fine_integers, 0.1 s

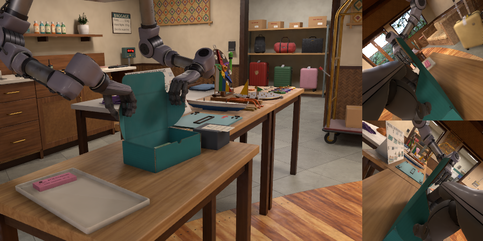R 206 -135 183, 1 25 -97, 6 97 25, 16, tips 16 32 124, 22 64 125, 5 62 124, -12 59 122, -31 60 109. L 240 145 184, -5 -25 -97, 18 95 -26, 14, tips 16 -35 123, 22 -65 125, 5 -62 124, -12 -60 121, -31 -61 110. Base. Camera 974 -936 406, -54 81 -22, 84 55 -2
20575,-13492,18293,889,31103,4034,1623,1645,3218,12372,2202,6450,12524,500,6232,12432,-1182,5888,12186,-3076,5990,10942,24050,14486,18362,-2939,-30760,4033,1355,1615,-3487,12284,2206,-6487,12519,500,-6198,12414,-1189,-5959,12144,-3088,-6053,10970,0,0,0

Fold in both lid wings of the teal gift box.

20822,-13273,18295,934,31075,4109,1353,1445,3466,12321,2202,5953,12425,500,6259,12431,-1203,5927,12188,-3129,6043,10945,24163,14260,18361,-2891,-30769,4039,0,1470,-3880,12130,2156,-5729,12355,500,-6190,12416,-1193,-5900,12143,-3114,-6077,10972,11,-8,0
